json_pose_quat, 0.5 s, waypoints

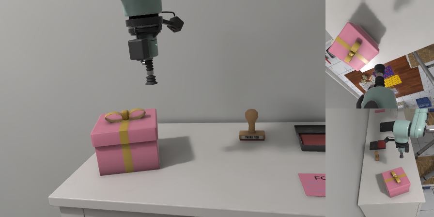R 588 548 192, 0 0 -100, -23 -97 0, 40. Camera 8 353 320, 92 28 -28, 26 -96 -10
{"arm": {"position": [0.588, 0.548, 0.192], "rotation": [0.001, -0.994, 0.114, -0.001], "gripper": 0.040}}

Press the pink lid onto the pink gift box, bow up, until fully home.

{"arm": {"position": [0.577, 0.525, 0.206], "rotation": [-0.002, -0.994, 0.114, -0.002]}}
